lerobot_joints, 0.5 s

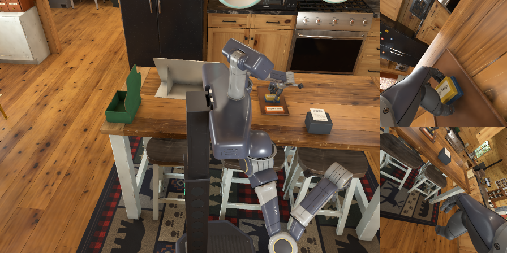R joints 72 59 -65 118 78 -87 -32, 415 -244 163, 19 -9 -98, 47 88 1, 39, tips 15 20 124, 24 74 125, 6 74 125, -10 40 66, -22 39 60. L joints 70 83 -111 53 55 -72 77, 418 653 28, -26 4 -97, -12 -99 -1, 68, tips 15 -5 124, 24 -88 126, 6 -88 125, -10 -40 64, -22 -39 58. Torso joints 658. Base. Camera -178 -1046 1170, 3 78 -62, 100 -5 -2
{"right_j1.pos": 72.4, "right_j2.pos": 58.5, "right_j3.pos": -64.5, "right_j4.pos": 118.4, "right_j5.pos": 78.2, "right_j6.pos": -87.3, "right_j7.pos": -31.7, "right_grip.pos": 41, "right_thumb_x.pos": 14.8, "right_thumb_y.pos": 20.0, "right_thumb_z.pos": 124.5, "right_index_x.pos": 23.8, "right_index_y.pos": 73.8, "right_index_z.pos": 125.3, "right_middle_x.pos": 6.1, "right_middle_y.pos": 74.3, "right_middle_z.pos": 124.9, "right_ring_x.pos": -10.2, "right_ring_y.pos": 39.9, "right_ring_z.pos": 66.3, "right_little_x.pos": -21.7, "right_little_y.pos": 38.7, "right_little_z.pos": 59.7, "left_j1.pos": 69.5, "left_j2.pos": 82.9, "left_j3.pos": -110.6, "left_j4.pos": 53.5, "left_j5.pos": 55.4, "left_j6.pos": -71.8, "left_j7.pos": 76.5, "left_grip.pos": 71, "left_thumb_x.pos": 14.8, "left_thumb_y.pos": -4.9, "left_thumb_z.pos": 124.4, "left_index_x.pos": 23.9, "left_index_y.pos": -88.1, "left_index_z.pos": 125.6, "left_middle_x.pos": 5.8, "left_middle_y.pos": -88.2, "left_middle_z.pos": 125.5, "left_ring_x.pos": -10.0, "left_ring_y.pos": -40.3, "left_ring_z.pos": 63.7, "left_little_x.pos": -21.5, "left_little_y.pos": -39.2, "left_little_z.pos": 58.5, "t1.pos": 658.2, "forward.pos": 0.0, "left.pos": 0.0, "turn_left.pos": 0.0}

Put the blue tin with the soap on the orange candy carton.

{"right_j1.pos": 72.1, "right_j2.pos": 58.6, "right_j3.pos": -64.6, "right_j4.pos": 118.4, "right_j5.pos": 78.1, "right_j6.pos": -87.2, "right_j7.pos": -31.4, "right_grip.pos": 40, "right_thumb_x.pos": 14.8, "right_thumb_y.pos": 19.5, "right_thumb_z.pos": 124.8, "right_index_x.pos": 23.8, "right_index_y.pos": 73.8, "right_index_z.pos": 125.3, "right_middle_x.pos": 5.6, "right_middle_y.pos": 73.8, "right_middle_z.pos": 125.1, "right_ring_x.pos": -10.3, "right_ring_y.pos": 39.8, "right_ring_z.pos": 66.2, "right_little_x.pos": -21.5, "right_little_y.pos": 38.6, "right_little_z.pos": 59.7, "left_j1.pos": 69.0, "left_j2.pos": 81.5, "left_j3.pos": -110.8, "left_j4.pos": 52.0, "left_j5.pos": 54.7, "left_j6.pos": -70.8, "left_j7.pos": 76.7, "left_grip.pos": 71, "left_thumb_x.pos": 14.6, "left_thumb_y.pos": -4.9, "left_thumb_z.pos": 124.5, "left_index_x.pos": 24.1, "left_index_y.pos": -88.1, "left_index_z.pos": 125.6, "left_middle_x.pos": 5.8, "left_middle_y.pos": -88.4, "left_middle_z.pos": 125.5, "left_ring_x.pos": -10.0, "left_ring_y.pos": -40.3, "left_ring_z.pos": 66.0, "left_little_x.pos": -21.5, "left_little_y.pos": -39.1, "left_little_z.pos": 59.8, "t1.pos": 658.0, "forward.pos": 0.1, "left.pos": 0.0, "turn_left.pos": 0.0}
